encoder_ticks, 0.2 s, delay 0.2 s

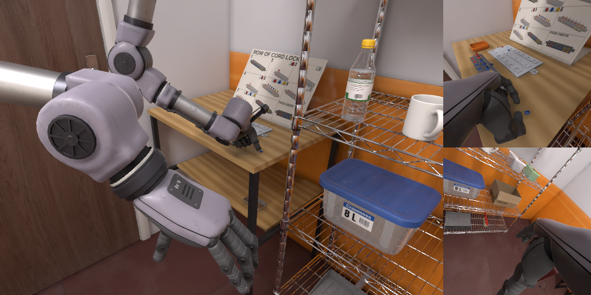R joints -58 0 137 0 -42 0, 167 -271 969, 0 0 -100, 100 0 0, 96, tips 15 -12 123, 26 105 124, 5 106 125, -16 106 122, -40 102 103. L joints -25 -6 84 -54 -60 153, 256 349 820, 49 13 -86, 42 -90 10, 5, tips 16 -32 108, 22 -61 110, 5 -43 74, -11 -40 66, -27 -38 59. Torso joints 638. Base. Camera 219 -541 1273, -8 89 -45, 100 9 -1
1390,2047,3608,2048,1567,2048,96,15,-12,123,26,105,124,5,106,125,-16,106,122,-40,102,103,1759,1983,3004,1428,1368,3788,5,16,-32,108,22,-61,110,5,-43,74,-11,-40,66,-27,-38,59,638,0,0,2048

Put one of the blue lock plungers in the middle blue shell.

1390,2046,3608,2048,1567,2047,96,15,-12,123,26,105,124,5,106,125,-16,106,122,-40,102,103,1765,1996,2988,1430,1396,3774,5,16,-32,108,23,-60,110,5,-43,74,-11,-40,66,-27,-38,59,638,0,0,2048
